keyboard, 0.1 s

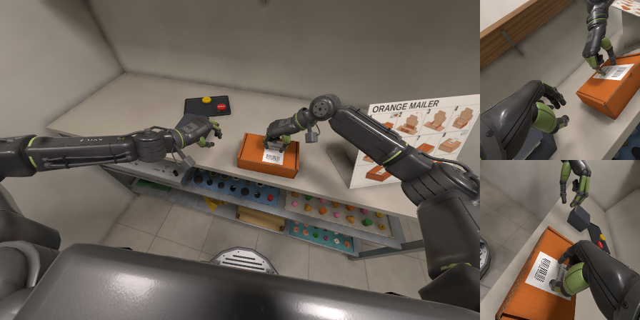R 130 464 396, 1 100 1, -95 0 32, 24, tips 15 20 125, 15 74 126, 7 43 74, -10 40 66, -21 39 59. L -91 418 397, 32 87 38, -54 50 -68, 20, tips 15 -29 124, 24 -64 125, 6 -65 125, -10 -40 66, -22 -39 60. Base. Head 8 54. Camera 1412, 0 81 59, 100 0 0

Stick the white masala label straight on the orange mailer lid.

R> a1 f3 s5 x1
